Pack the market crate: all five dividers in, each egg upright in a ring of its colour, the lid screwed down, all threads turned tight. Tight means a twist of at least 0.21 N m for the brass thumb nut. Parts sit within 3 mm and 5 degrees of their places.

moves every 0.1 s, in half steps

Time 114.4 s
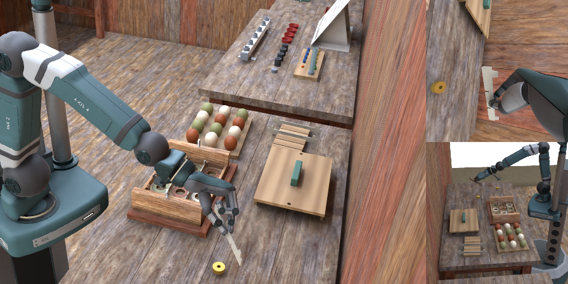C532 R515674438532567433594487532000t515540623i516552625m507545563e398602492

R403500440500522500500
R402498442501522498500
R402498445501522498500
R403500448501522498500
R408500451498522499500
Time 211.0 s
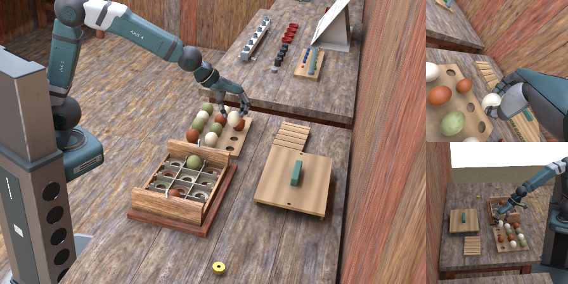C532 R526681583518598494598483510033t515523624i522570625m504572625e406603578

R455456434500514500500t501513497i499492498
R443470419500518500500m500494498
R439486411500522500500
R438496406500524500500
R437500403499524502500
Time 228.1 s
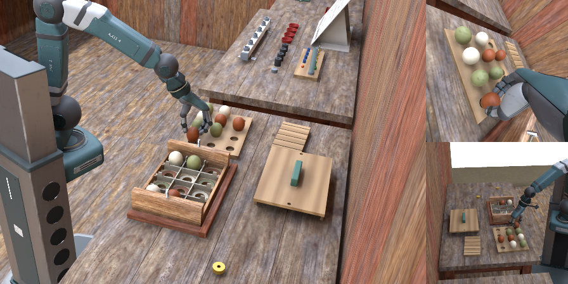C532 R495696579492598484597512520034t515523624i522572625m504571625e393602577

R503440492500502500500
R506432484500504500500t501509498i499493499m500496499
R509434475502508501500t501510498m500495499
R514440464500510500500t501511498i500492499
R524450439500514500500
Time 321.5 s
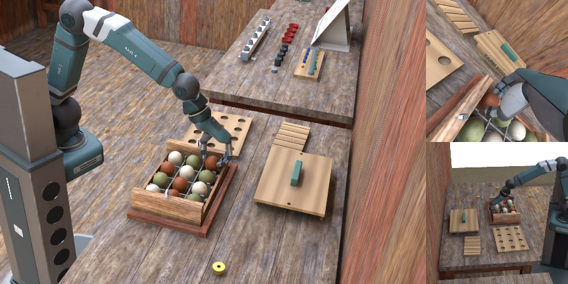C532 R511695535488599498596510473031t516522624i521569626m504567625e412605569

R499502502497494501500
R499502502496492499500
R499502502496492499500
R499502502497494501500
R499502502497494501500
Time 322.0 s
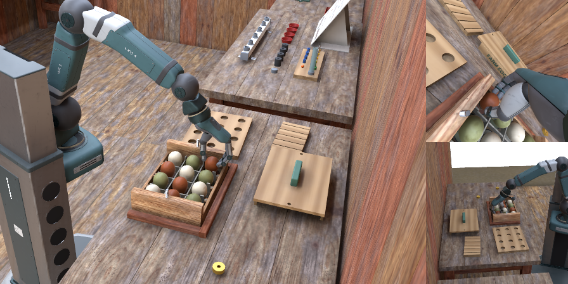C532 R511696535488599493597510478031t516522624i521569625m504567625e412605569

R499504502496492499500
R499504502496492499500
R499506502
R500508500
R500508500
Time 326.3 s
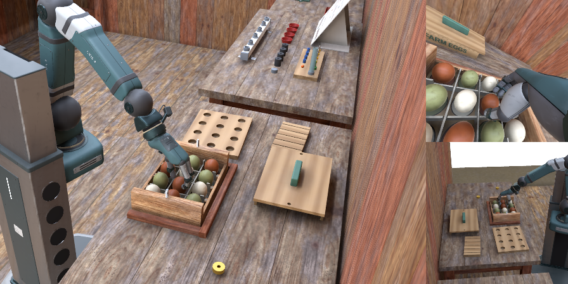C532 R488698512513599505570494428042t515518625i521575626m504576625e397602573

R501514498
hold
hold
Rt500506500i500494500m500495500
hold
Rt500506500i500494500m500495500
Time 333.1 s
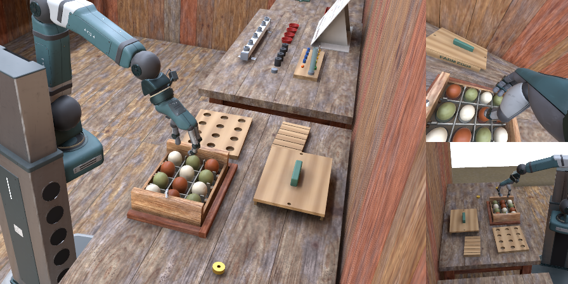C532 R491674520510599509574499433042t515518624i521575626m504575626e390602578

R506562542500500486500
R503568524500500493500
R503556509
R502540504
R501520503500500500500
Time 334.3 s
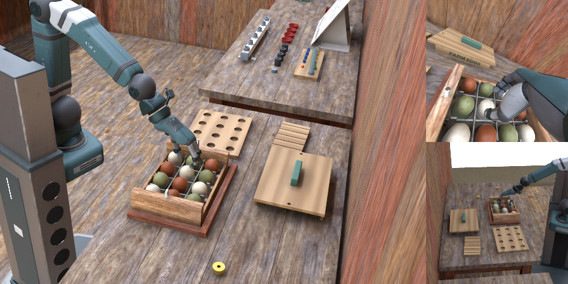C532 R492690526518598509574493433042t515518624i521575626m504575626e390602578

R499530497
R499532497
R498528499
R498524499
R501520498
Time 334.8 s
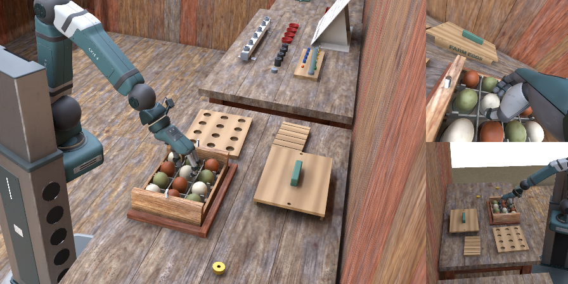C532 R492698526517598509573493433042t515518624i521575626m504575626e394602576

R501512498
hold
hold
Rt501505500i500493500m500495500
hold
Rt500505500i500493500m500495500
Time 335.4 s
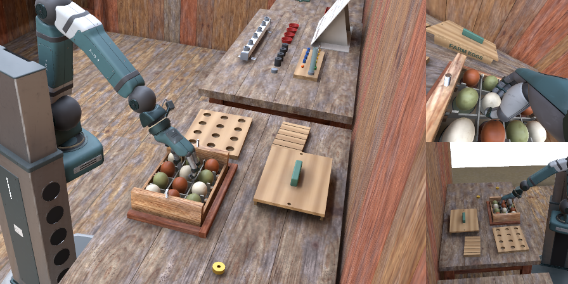C532 R492699526518598509573493433036t515520624i521571626m505572626e395602575

Rt500501500i500497499m500499500
Rt500505499i500495498m500498499
Rt501510498i499492498m500497499
Rt501513497i499491498
R500488500m500497499
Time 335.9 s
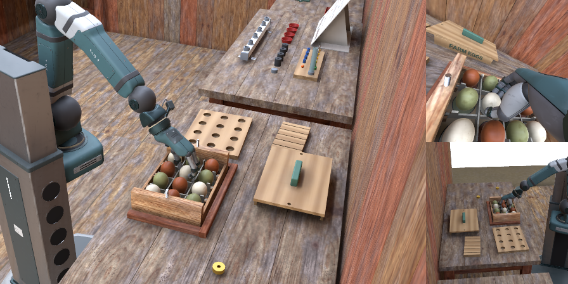C532 R492699526518598508573493433034t515521624i521570625m504571625e395602575

R500478500501502498500t501512498i500491498m500496499
R498480499504504498500
R499490497506506499500
R499498497506508499500
R499500497507508497500
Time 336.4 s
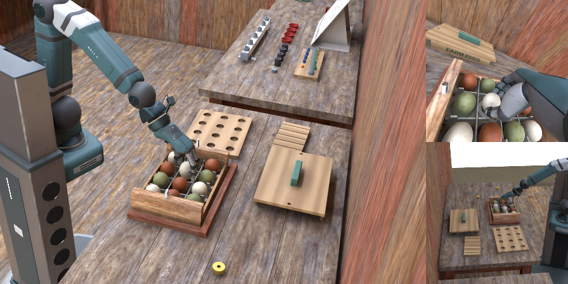C532 R492695525519598511570494429033t515521624i522569625m504570625e393602576

R499500497507508497500
R499500497508510498500
R499500497506508499500
R498498499506506499500
hold
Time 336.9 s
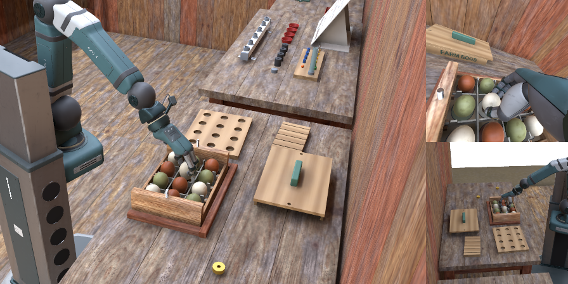C532 R492695525522596515565498424033t515521624i522569625m504570625e394602576

hold
hold
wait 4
R500508500498500499500
R498516499497500498500
R498518499
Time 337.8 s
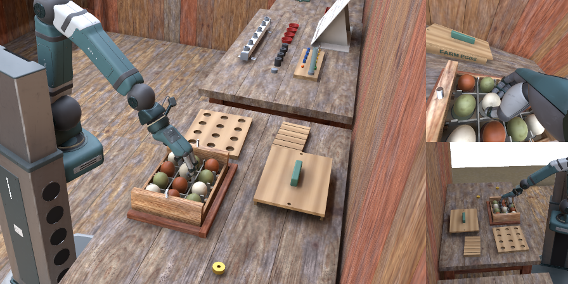C532 R492697525523596515565497424033t515521624i522569625m504570625e394602575

R500514500
R500506500500500500500
R500502500t501510498i499493499m500497499
Rt500503500i500498500m500499500
Rt500499500i500501500m500501500
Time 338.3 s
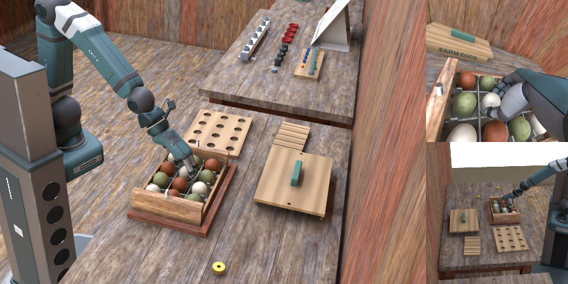C532 R492699525523596514565496424034t515521624i521570626m504570625e395602575

Rt500497500i500503500m500503500
Rm500503500
hold
R500498500i500502500
R500488500t500501500m500501500
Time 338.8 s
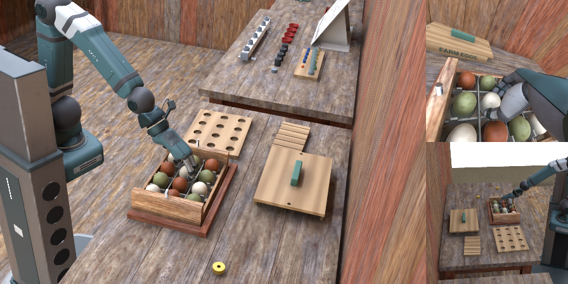C532 R492699525523596515565496424040t515518624i521573626m504574625e395602575

R500472500
R499454502
R493444503499498502500t500499500i500501500m500501500
R477456509494492506500t500499500
R461476515490486508500
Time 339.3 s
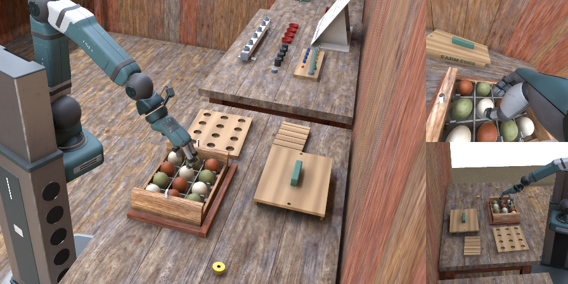C532 R489688526521597513566496425041t515519624i522575626m504575626e388602579

R451492523486482510500
R448502523486482510500
R459512518492488509500
R475518512497494505500
R491516506
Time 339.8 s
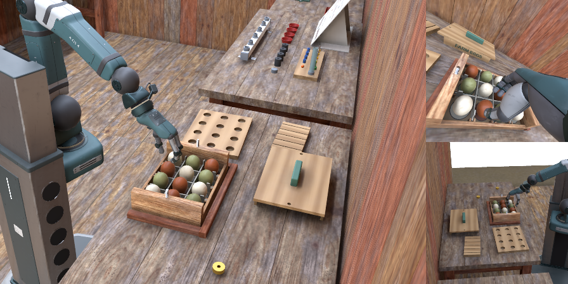C532 R478689530513599506575494435042t515518624i522575626m504575626e379603585

hold
R500500500
hold
hold
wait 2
R501516498
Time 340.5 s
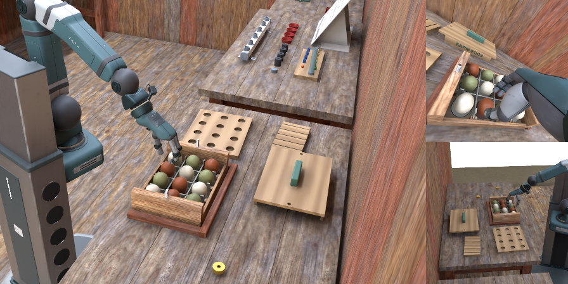C532 R478690530513599506576494435042t515518624i522575626m504575626e379603585

R499530497
R499532497
R499526497
R501522498
R500520500
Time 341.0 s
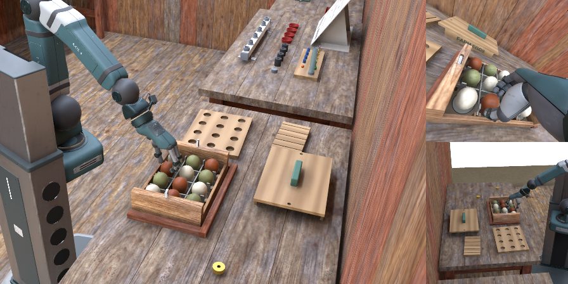C532 R478698530513599506575495435042t515518624i522575626m504575626e382602583

R500512500
R500506500
hold
hold
Rt500505500i500493500m500495500
hold
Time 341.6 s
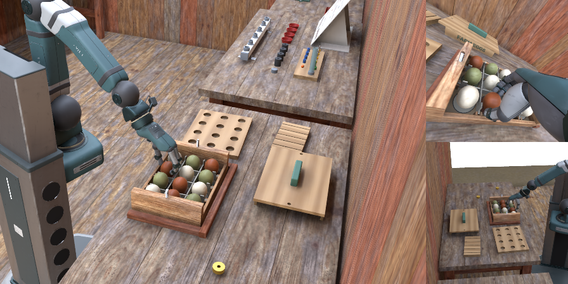C532 R478699530513599506575495435040t515519624i522574626m504574626e383602582

Rt500505500i500493500m500494500
Rt500502499i499497499m500499499
Rt501507499i499494498m500498499
Rt501512498i499492498m500497499
R498498499t501513498i500491498m500497499
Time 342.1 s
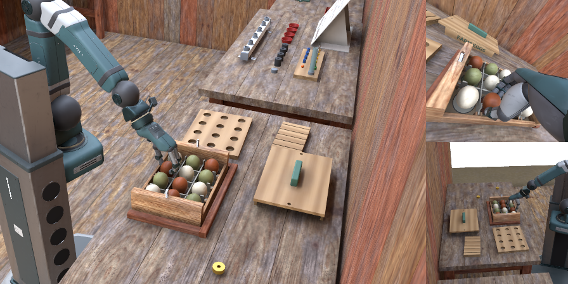C532 R478699530513599506575494435035t515521624i521570626m504571625e383602582

R498488499t501513497i500491498m500496499
R500478500
R501480498502502501500
R501490498506506502500t501512498
R499498497507508500500
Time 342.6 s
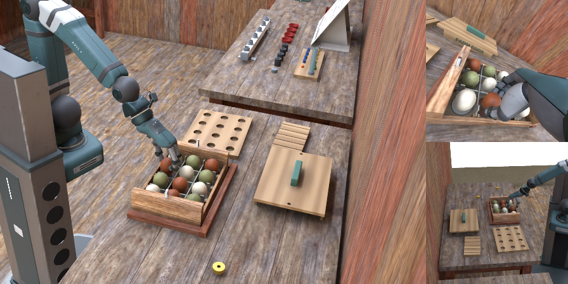C532 R478695530512599508574496433034t515522624i522570626m504571625e382602583

R499498497507508500500
R499498497506508502500
R502500497506506502500
R502500497506506502500
R499500497506506502500
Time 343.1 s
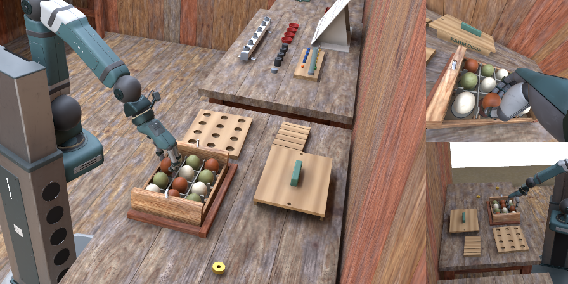C532 R478695529512598513570501428034t515522624i522570626m504571625e383602582

hold
hold
hold
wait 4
R500508500499502497500
R500516500501504496500
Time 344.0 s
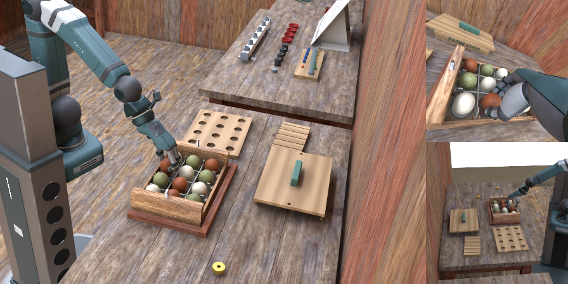C532 R478696529513598514568502427034t515522624i522570626m504571625e384602582

R500516500501504496500
R500514500
hold
R500504500t500509498i499493498m500497499
Rt500503500i500498500m500499500
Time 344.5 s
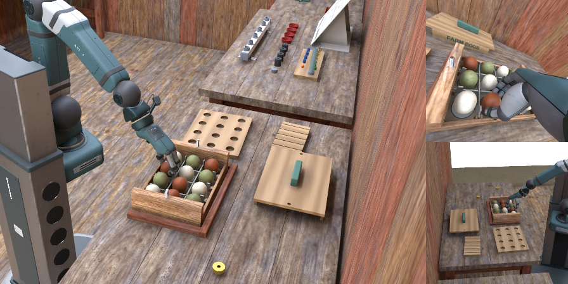C532 R478699529515598514567501426034t515521624i522570625m504571625e385602581

Rt500499500i500501500m500501500
Rt500497500i500504500m500504500
Ri500504500m500504500
hold
R500498500
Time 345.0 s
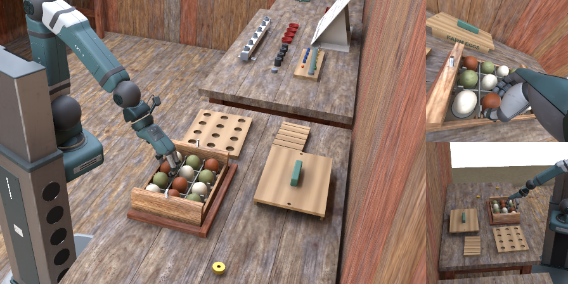C532 R478699529515598514567501426041t515518624i522574626m504575625e385602581

R500486500
R500472500i500501500
R500456500t500501500
R503448495499498502500
R512458482495494504500
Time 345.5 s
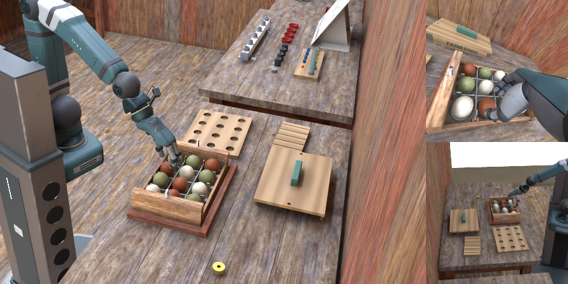C532 R478691529514598514567501426042t515518624i522575626m504575625e381603584

R523474465491488506500
R536488449486482510500
R543496435482478512500
R548500428480474516500
R548502428480474516500
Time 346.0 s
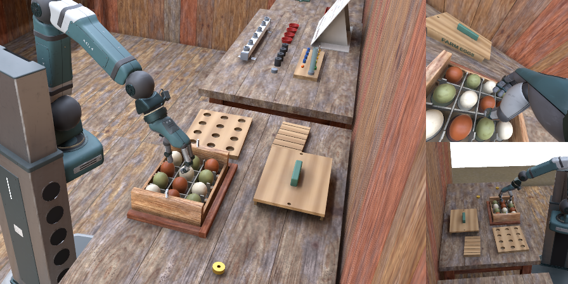C532 R487687514503600502579499439041t515519624i522575626m504575625e394602575

R545500429481474514500
R543500432481476514500
R537500441483478511500
R528504454487482508500
R516512472491488506500
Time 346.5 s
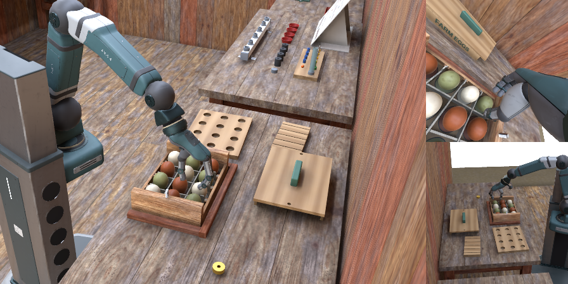C532 R498687497492599487590502457041t515519624i522575626m504575625e408605564

R507520486
R503514495
R500506500
hold
hold
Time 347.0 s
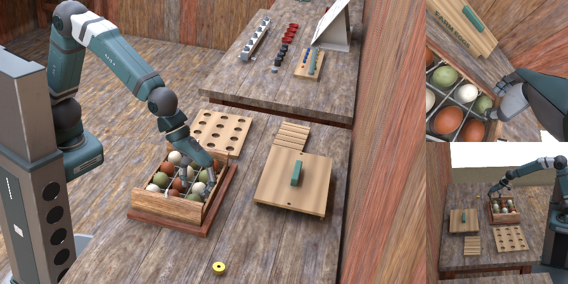C532 R499690496491598485591502459041t515519624i522575626m504575625e410605562

hold
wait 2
R501514498
R499528497
R499532497
R499528497
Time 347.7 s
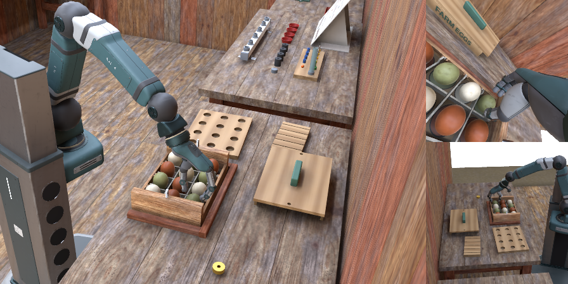C532 R499695495491598485591502459041t515519624i522575626m504575625e412606561

R499524497
R501520498
R500512500
hold
hold
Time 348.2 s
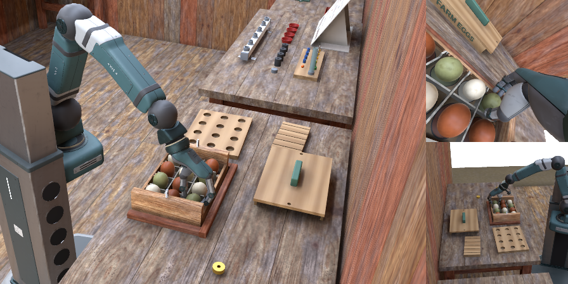C532 R499699495491598485591502459041t515519624i522575626m504575625e413607560

Rt500505500i499494500m500495500
R500500500
Rt500505500i500494500m500495500
Rt500501500i500498500m500499500
Rt500505499i500496499m500498499
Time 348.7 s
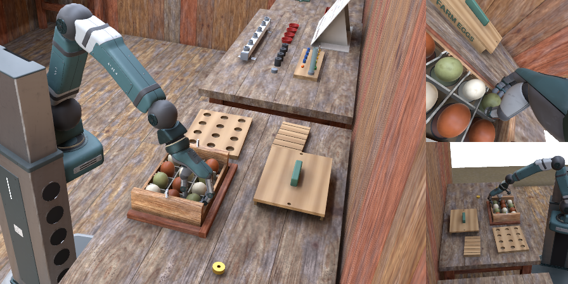C532 R499699495491598485591502459035t515521625i521571626m504572626e413607560

Rt501510498i500494498m500497499
Rt501513497i500492498m500496499
R500488500
R500476500m500495499
R499480497503504499500i499492498
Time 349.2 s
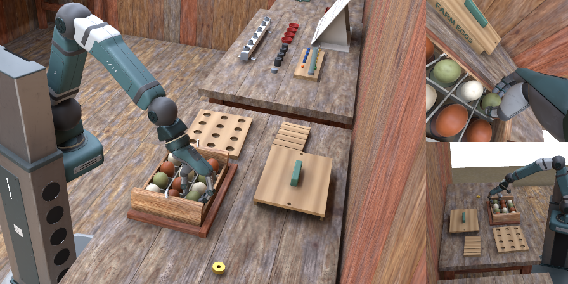C532 R499696495491598485591502458033t515523624i522570625m504571626e412606561

R499490497506508499500
R499498497507510497500
R499498497507510497500
R499500497507510497500
R499500497507510497500
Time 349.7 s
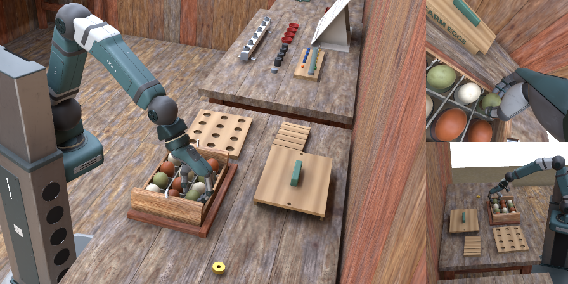C532 R499696494492599492587503450033t515523624i521570625m504571626e412606560

R499498497506510499500
R499498497506508499500
R499500497504508498500
R498500499504508498500
hold
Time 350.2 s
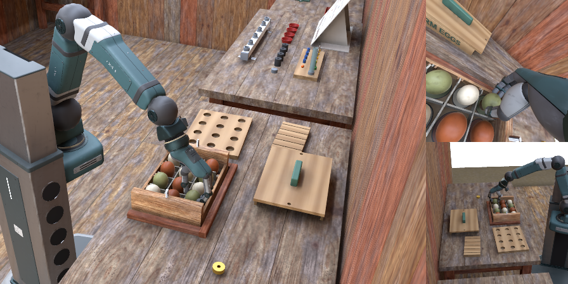C532 R498695494494600497583504444033t515523624i521570625m504571626e413607560

hold
hold
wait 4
R500508500498498499500
R502514501496496499500
R502516501
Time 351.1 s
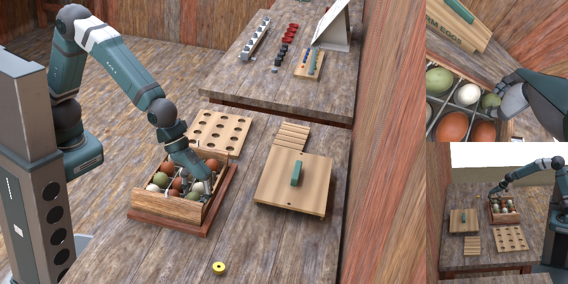C532 R499697494494600495584502445033t515523624i521570625m504571626e413607560

R500514500
hold
R500504500t500509499i500494499m501496499
Rt500503500i500498500m500499500
Rt500499500i500501500m500501500
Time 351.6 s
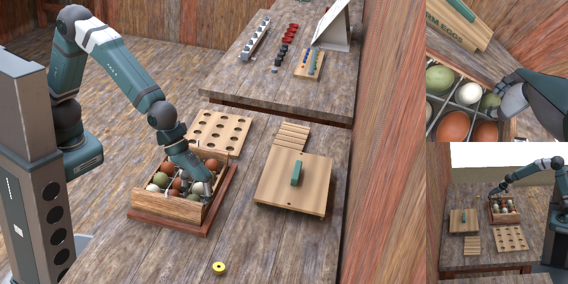C532 R499699494494600495584502446034t515521625i521570625m504571626e414607559

Rt500497500i500503500m500504500
Ri500503500m500503500
hold
R500498500
R500486500i500501500m500501500
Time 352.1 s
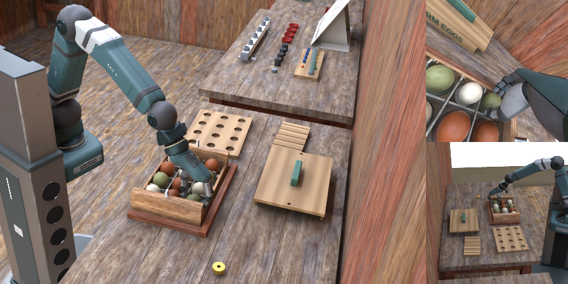C532 R499699494494600495584502446039t515519625i521573625m504574626e414607559

R500472500
R500456500i500501500
R501448506
R504456522503504495500m500499500
R510472540507508493500i500501500m500500499
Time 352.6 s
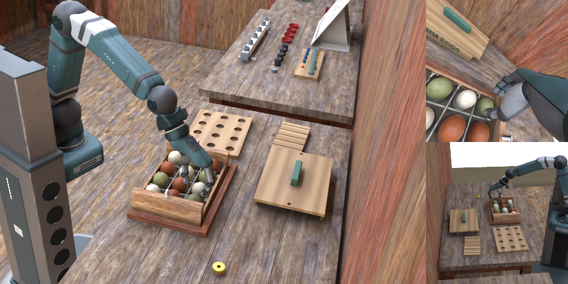C532 R499688497496600497583501444040t515519625i521574625m504575626e410605562

R513488552510508492500
R515500553512508493500m500501500
R512512539509506494500
R506520521
R503516507
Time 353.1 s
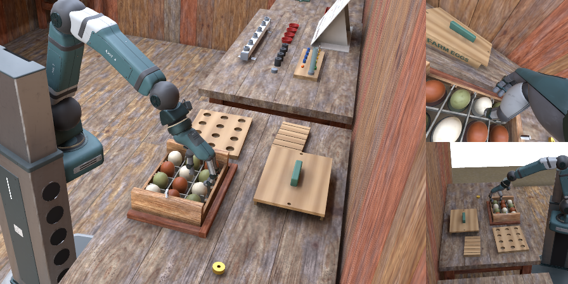C532 R502690507501600503580501440041t515519625i521575625m504576625e408604566

hold
hold
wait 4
R499514502502502501500
R501528503
R501532503
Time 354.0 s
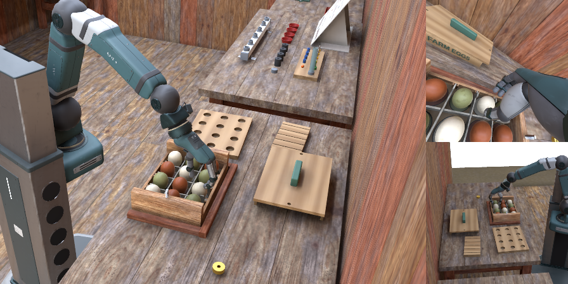C532 R502693507501600504580502440041t515519625i521575625m504576625e409605565

R501526503
R501522503
R502520501500500500500
R500514500
hold
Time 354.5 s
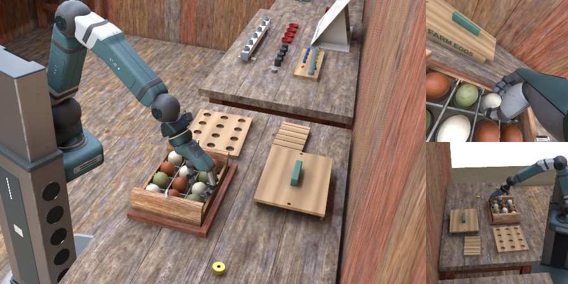C532 R502699507501600505580502440041t515519625i521575625m504576625e411606564

R500500500
Rt500506500i500495500m500495500
hold
Ri500495500m500495500
Rt500502500i500499500m500499500
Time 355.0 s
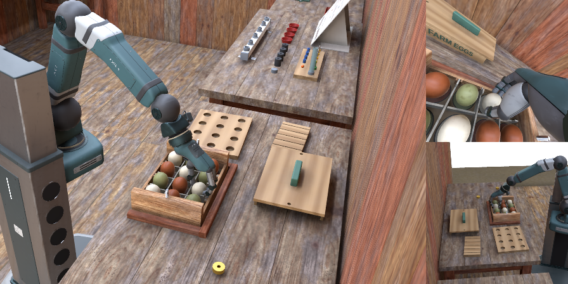C532 R502699507501600505580502440035t515522625i521571626m504572626e411606564

Rt500506499i500496499m500498499
Rt501511497i500494498m501497498
R500498500t501513497i499492498m501496498
R500486500t501513497m500495498
R500476500497498501500m500494499
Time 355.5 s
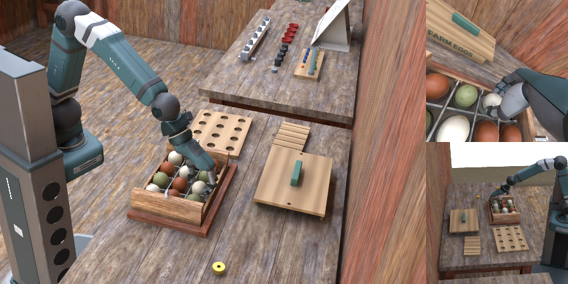C532 R502697507501600504580502440033t515523624i521571625m504572625e411605564

R499480502496494502500t500508498i500495499m500496499
R501492503496492502500
R502500504493490503500t500509498i500494499
R501500503493490503500t501511498i500493499m500496499
R501500503493490503500t501512498m500495499
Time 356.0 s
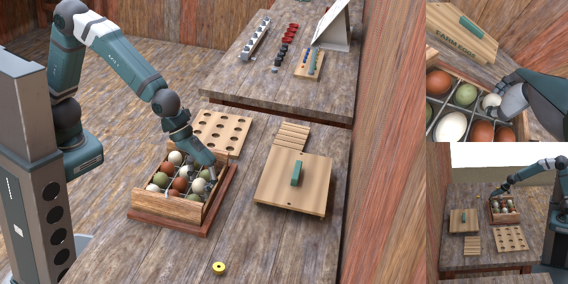C532 R502695508498600499584501446033t515523624i521570625m504572625e410605565

R501500503493490503500
R501500503493490503500
R501500503496492502500
hold
hold
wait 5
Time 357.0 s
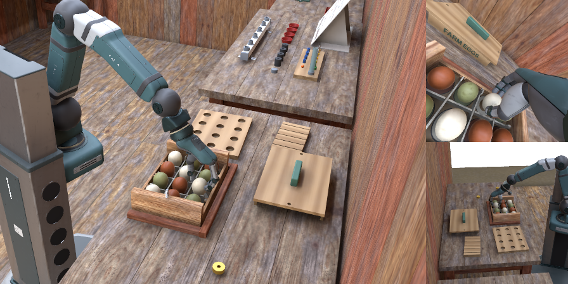C532 R502695508497600495588501452032t515523624i522570625m504572625e410605565

R502502501497496501500
R501504503494494501500
R501506503494494501500
R501504503494494501500
R501506503494494501500
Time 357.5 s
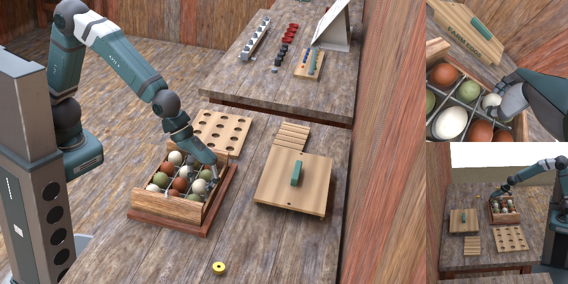C532 R502697508496600492590500456032t515523624i522570625m504572625e410605565

R501508503496494502500
R499510502497496501500
R500510500
R500506500
R500504500t500509498i499495499m501496499
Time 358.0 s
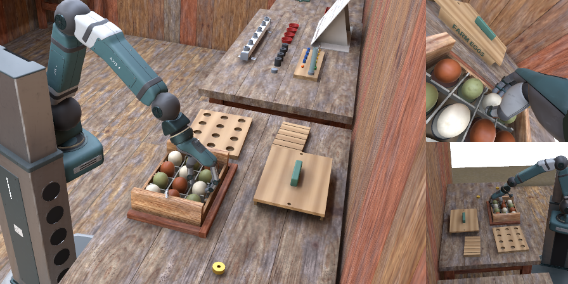C532 R503699509496599489591499459032t515523624i522570625m504572625e411605565

Rt500503500i500498500m500499500
Rt500499500i500501500m500501500
Rt500497500i500503500m500503500
Rt500497500i500504500m500504500
hold
